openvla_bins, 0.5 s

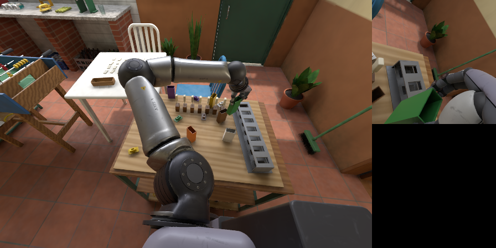R 225 -105 616, 0 61 79, 82 -45 35, 40, tips 12 12 105, 20 65 105, 5 65 105, -8 36 47. Base. Head -85 52. Camera 1418, 0 -61 -79

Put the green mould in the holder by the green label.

177 170 108 129 173 185 79 129 128 127 128 128 128 128 128 128 128 128 128 128 128 128 128 128
